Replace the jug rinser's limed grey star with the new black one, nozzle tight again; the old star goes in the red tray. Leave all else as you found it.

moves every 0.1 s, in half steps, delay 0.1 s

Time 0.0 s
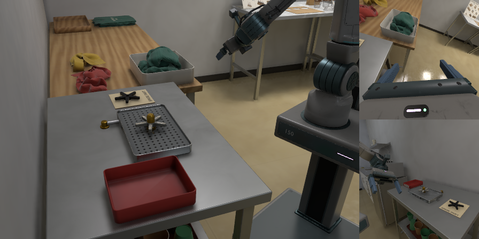C528 R548586554483556581582463543110e627500510

hold
R494500495497506508500
R487502488490516520494
R474504475483530540500
R465506464475544556496
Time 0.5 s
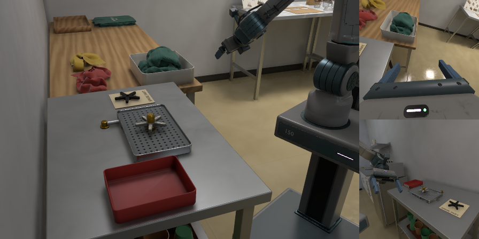C528 R546587552483558580588473538104e626500509

R455508456470556567500
R452508454466564572496
R450508453466570572500
R450508450466572569496
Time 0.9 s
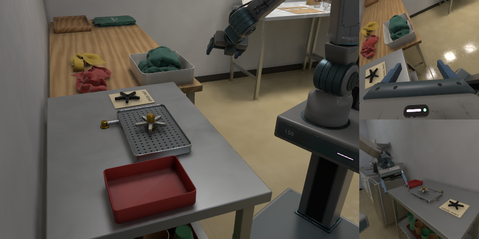C528 R536589542485568571596529493096e618500503

R450508450468574566500
R452508451469576564496
R452508451469578562500
R449508452467580560495
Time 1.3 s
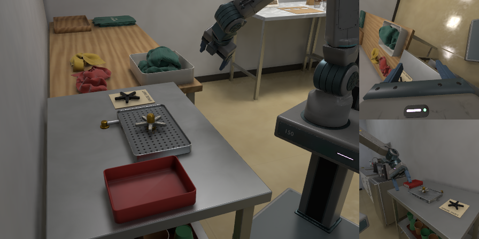C528 R526590532488578562556557440088e610502496

R449508452470582557500
R450508453469584554496
R452508451472586551500
R452506451471588548496
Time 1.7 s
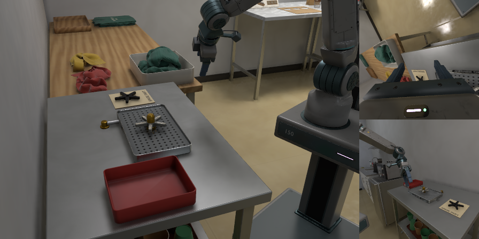C528 R517592523489585552498552415079e603504492

R450506450472590544500
R452506451473592542496
R452506451473592540500
R450508450472594537496
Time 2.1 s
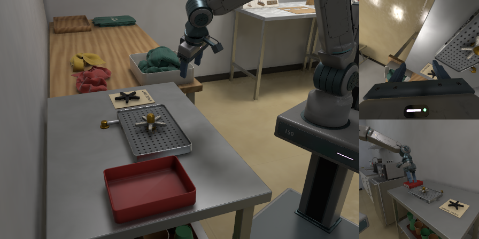C528 R507593513492591541433525430071e595508485

R450506453473596532500
R452506451476598529495
R452506451477598528500
R451508448476598525496
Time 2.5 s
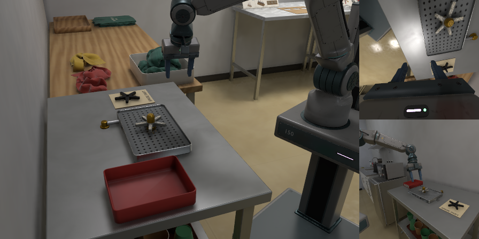C528 R496595501495596526400496497062e583516476

R450510450477600520500
R450512450478600516496
R450518450478602513500
R452522451477602510496
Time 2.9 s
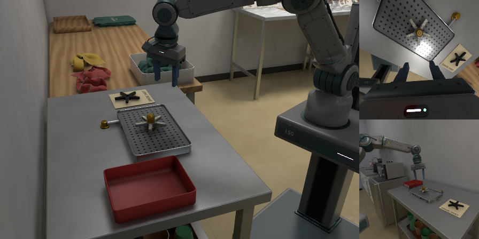C528 R487597492497599515418489556054e576523472

R453534452480598507500
R455548454482592504500
R466556465487570500500
R483552482493540500500
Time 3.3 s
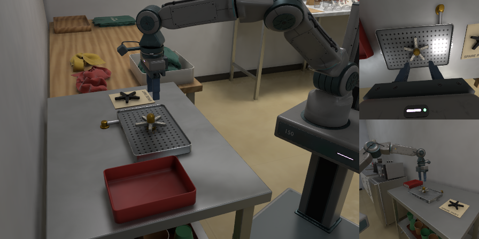C528 R478605483500600502472498596050e565534469

R495536494497516500500
hold
R500504500
hold
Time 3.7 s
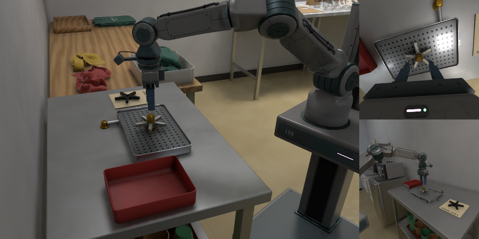C528 R476611481500600500483500599050e562539467

hold
hold
R500504500500504500500
R498510499499512502500
R498518499497520500500
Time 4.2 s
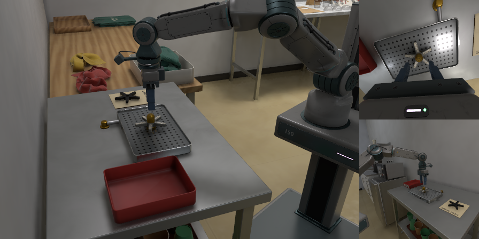C528 R476611481500600500484500599050e562539467

R498526499498524499500
R499538502500522500500
R500548500500516500500
R500544500500508500500
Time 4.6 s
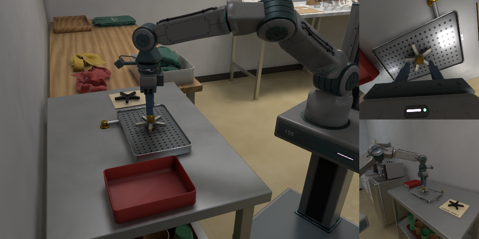C528 R476618481500600499500501600050e560542466

R500536500500502500490
R500524500
R500512500e498510493
R500504500
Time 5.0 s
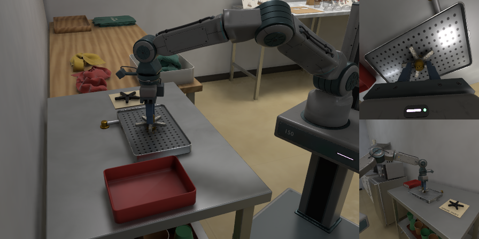C528 R476624481500600499502501600040e559544465

hold
hold
R499498502500500500474
hold
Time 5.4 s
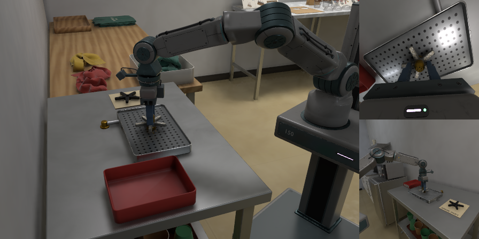C528 R476625481500600499502501600040e559545464

hold
hold
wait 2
R500500500500454500500
R500500500500408500500
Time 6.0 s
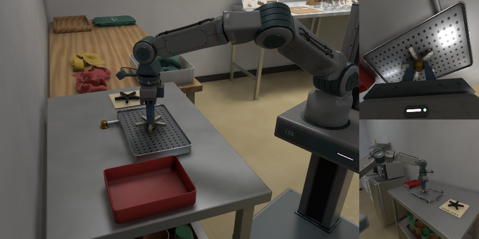C528 R476625481500600499502501600026e559545464

R500500500500384500500
R500500500500382500500
R501500498500380500500
R501502498500380500500
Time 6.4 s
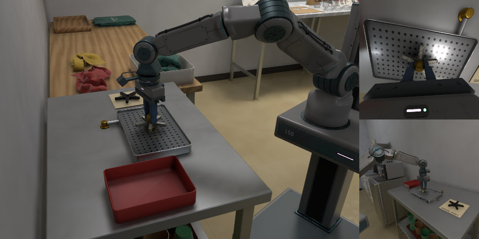C528 R476624481500600499428501570026e559540471

R501502498498382499500
R501502498498382499500
R501502498498382499500
R501502498498382499500
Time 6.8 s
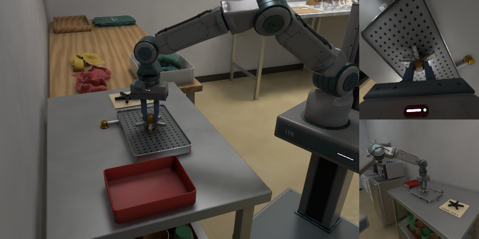C528 R476624481500600499400500504026e559538475

R501502498500380500500
R501502498500380500500
R501504498500382497500
R501504498500382497500
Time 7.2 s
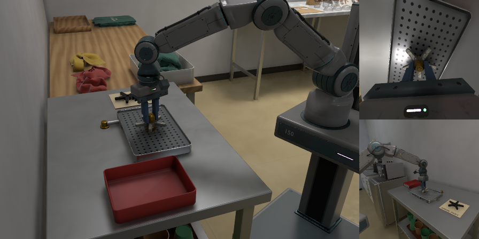C528 R476624481500600499430499428026e558536482

R501504498498382499500
R501504498498380499500
R501504498498380499500
R503504500498382499500
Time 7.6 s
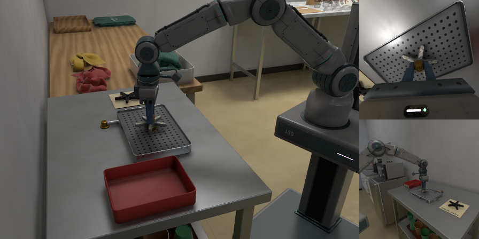C528 R476624481500600500506500400026e558535488

R503504500498382499500
R503504500498382499500
R501506498498382499500
R502506497498382499500
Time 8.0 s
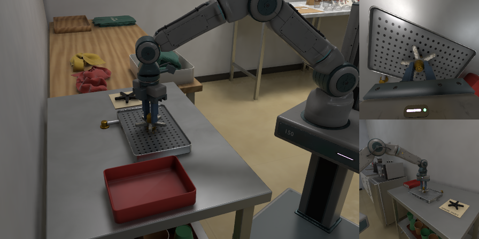C528 R476624481500600500578500438026e557534494

R502506497498380499500
R502506497498380499500
R501506498498382499500
R501506498498382499500
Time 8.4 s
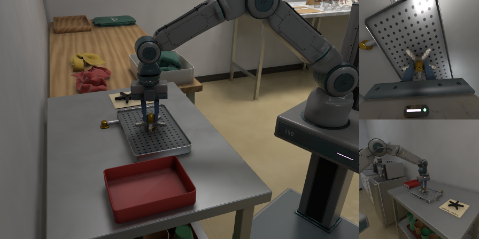C528 R476624481500600500599500517026e556534500

R501506498498382499500
R502506497498388499500
R502506497498426499500
hold
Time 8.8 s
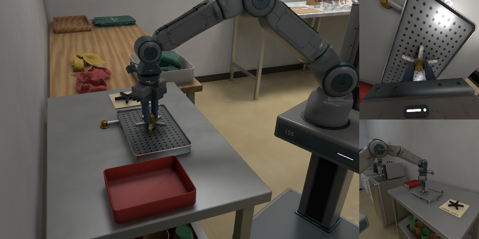C528 R476623481500600500549501587026e555536507

hold
hold
R500500500500500500500
hold
hold
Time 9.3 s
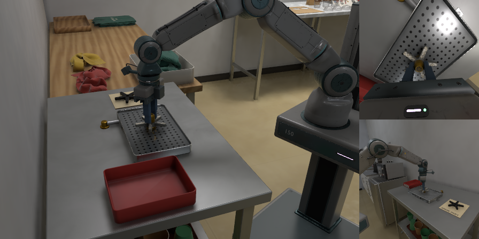C528 R476623481500600500543501590026e555536507

hold
R501504498498548499511
R502506497500594497500
R502506497501618498500
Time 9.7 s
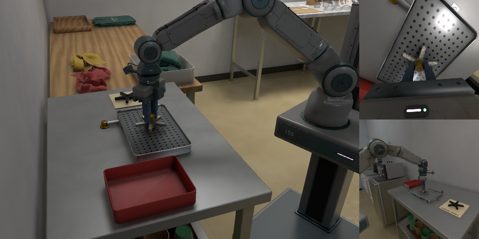C528 R476624481500600499561501580037e555536507

R500502500503620500500
R500500500502620501500
R500500500500620500500
R499500502500618500500
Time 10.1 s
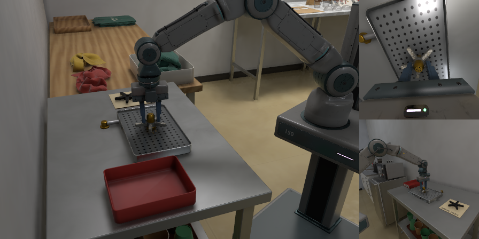C528 R476624481500600499600500508037e556535500

R499498504500618500500
R500498500503618500500
R501500498501620498500
R500500497500618500500
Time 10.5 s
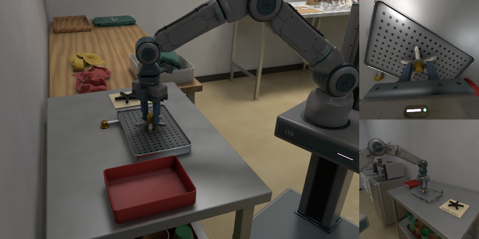C528 R476624481501600499565499424037e557534492

R499500502500618500500
R502498501500618500500
R500500500501620498500
R500500500503618500500
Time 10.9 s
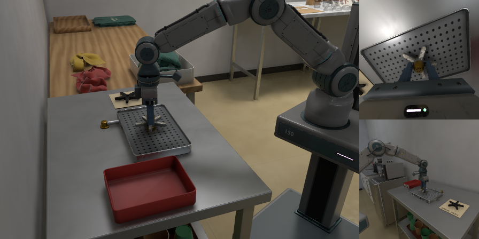C528 R476624481500600499498499400037e557535488

R500500500502618501500
R500500500500618500500
R500500500500620500500
R500500500500618500500
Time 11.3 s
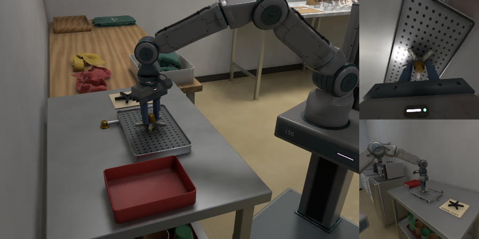C528 R476624481501600499418500443037e558537480

R501500498500618500500
R502500501500618500500
R499500502500618500500
R500500500502618501500
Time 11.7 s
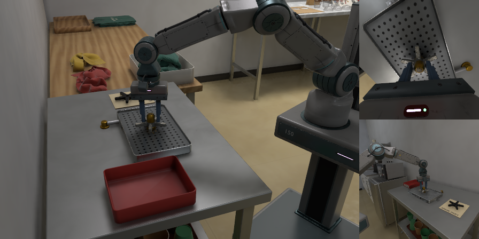C528 R476625481501600499401501512037e559538476

R500498500502620501500
R500500500500620500500
R500500500500610500500
R500500500500568500500
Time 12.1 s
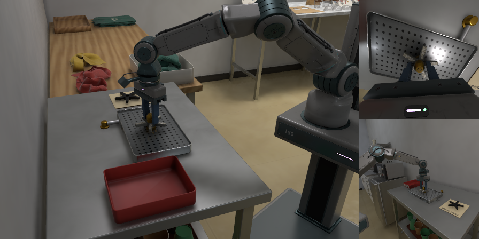C528 R476624481500600499443501582037e559541470

R500500500500516500478
R500498500500454500500
R500498500500408500500
R501498498500384500500
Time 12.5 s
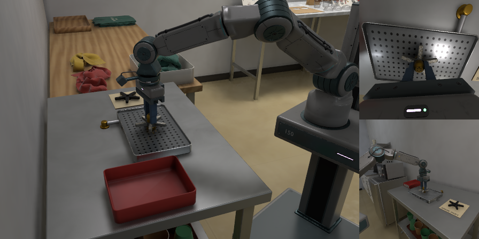C528 R476625481500600499434501575026e559541470

R500498500500380500500
R500498500500380500500
R501498498500380500500
R501498498498382499500
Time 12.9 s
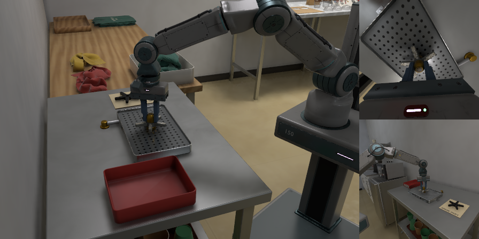C528 R476624481500600499401500511026e559538475

R501498498498382499500
R501498498498382499500
R501498498498380499500
R501498498498380499500
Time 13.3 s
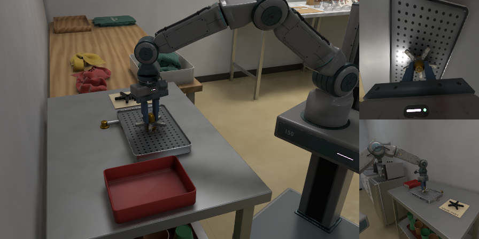C528 R476624481500600499425500434026e558536481

R501498498498382499500
R501498498500382500500
R501498498500382500500
R501498498500380500500
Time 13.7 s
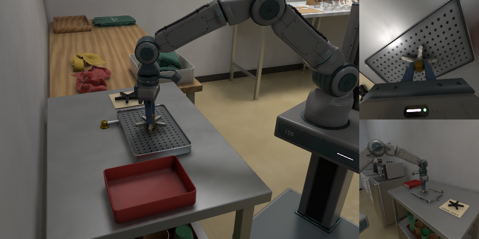C528 R476624481500600499499499400026e558535487

R501498498498380499500
R501498498498382499500
R501498498498382499500
R501498498498382499500
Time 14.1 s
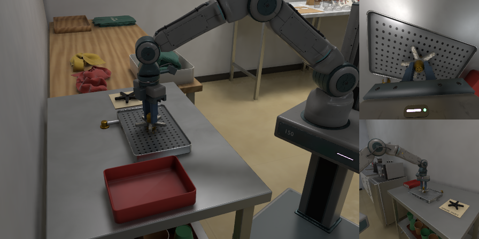C528 R476624481500600500580500440026e557534495

R501498498498382499500
R501498498498382499500
R501498498498380499500
R501498498498380499500
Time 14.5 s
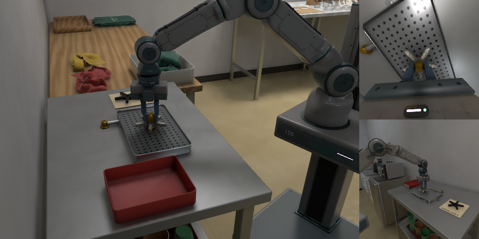C528 R476624481500600500600500509026e556534499

R501498498498382499500
R501498498498382499500
R501498498498382499500
R501498498498380499500
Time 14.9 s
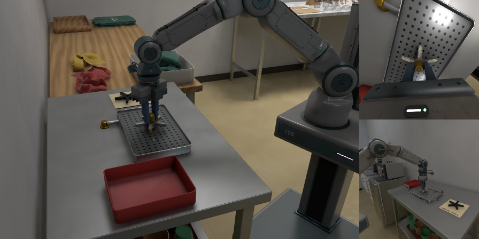C528 R476624481500600500560500580026e555535505

R501498498498388499500
R501498498498428499500
R501498498498472499500
hold
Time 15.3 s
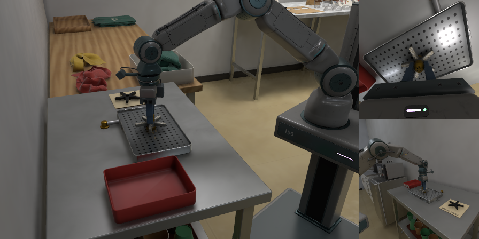C528 R476623481500600500501500600026e554537511

hold
R500500500500500500500
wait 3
R501498498498546499511
R501498498498594499500
R501498498501618498500
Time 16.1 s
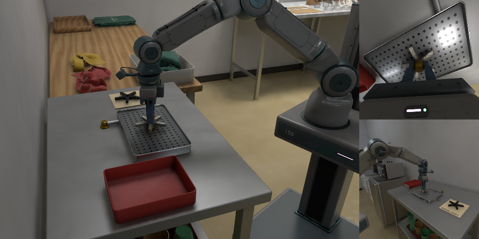C528 R476623481500600499521501598037e554536509

R500500500501618498500
R500500500501618498500
R500500500502618501500
R500500500502618501500
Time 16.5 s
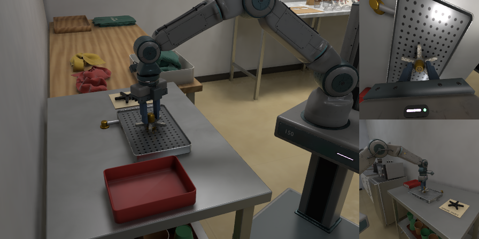C528 R476623481501600499581500559037e555535504

R500500500501620498500
R500500503501620498500
R500500500501618498500
R500500500502618501500
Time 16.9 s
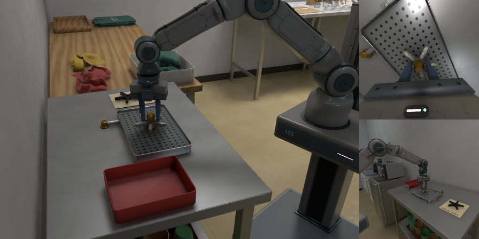C528 R476624481501600499598499479037e556534498

R500500500502618501500
R500500500500618500500
R500498500500618500500
R500500500501620498500
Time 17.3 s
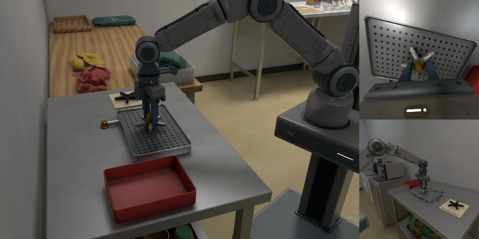C528 R476624481500600499551499414037e557534492

R500500500501620498500
R500500500500618500500
R502500501502618501500
R502500501502618501500
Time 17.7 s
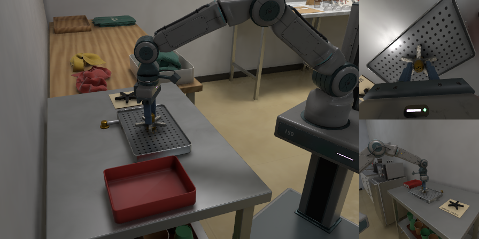C528 R476624481501600499470499405037e558535486

R500502500500618500500
R500500500500618500500
R500500500500618500500
R500498497500618500500
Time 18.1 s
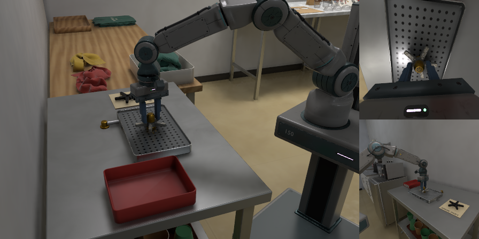C528 R476624481500600499405500468037e559537478

R500500500500620500500
R500500500500620500500
R500500500500618500500
R500500500500618500500
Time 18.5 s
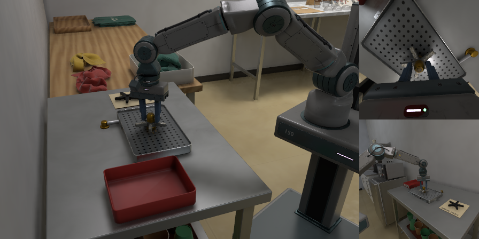C528 R476624481500600499408501540037e559539474

R500502500500610500500
R500500500500568500500
R500500500500516500477
R499500502500454500500
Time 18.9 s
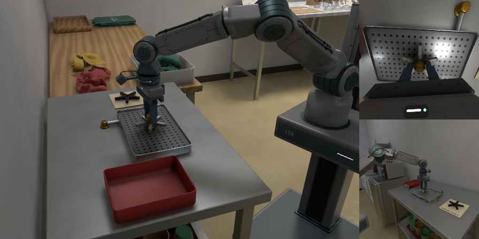C528 R476624481500600499457501590037e559541469

R500500500500408500500
R501500498500386500500
R500500500500382500500
R500500500500380500500
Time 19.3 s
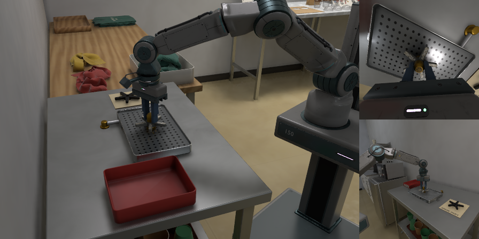C528 R476624481500600499418501557026e559539473

R500500500500380500500
R500500500500382500500
R500500500500382500500
R500500500500382500500
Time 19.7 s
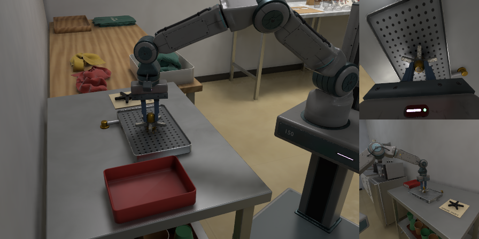C528 R476624481500600499403500477026e558537479

R500500500500380500500
R500500500498380499500
R500500500498382499500
R500500500500382500500
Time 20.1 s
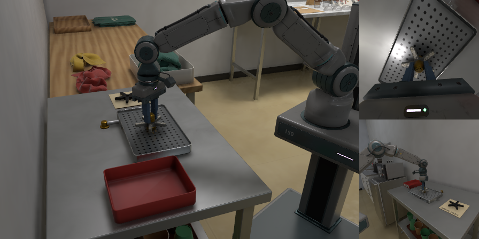C528 R476624481500600500452500412026e558535485

R500500500500382500500
R500498500498380499500
R500498500498380499500
R501498498498382499500
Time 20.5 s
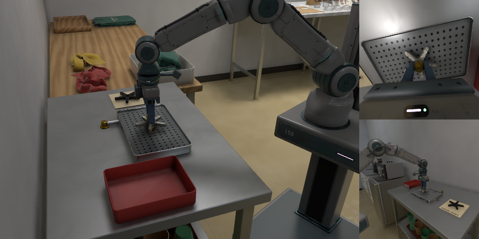C528 R476624481500600500543500410026e557534492

R501498498498382499500
R501498498498382499500
R501498498498382499500
R501498498498382499500
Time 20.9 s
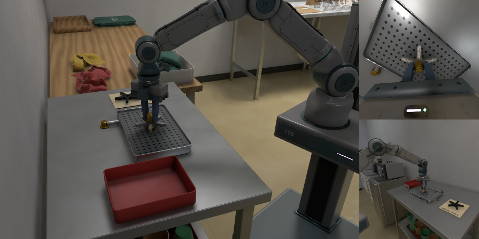C528 R476623481500600500592500461026e556534497

R501498498497380498500
R501498498497380498500
R501498498498382499500
R501498498498382499500
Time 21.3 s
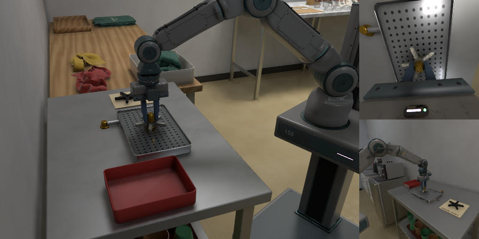C528 R475623481500600499591500542026e555535503

R501498498498380499500
R501498498498380499500
R501498498498390499500
R501498498498428499500
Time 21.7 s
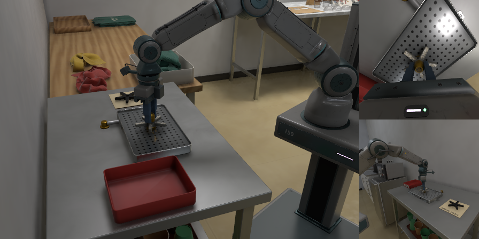C528 R475623481500600500529500596026e554537509

hold
hold
hold
R501498498500546500511
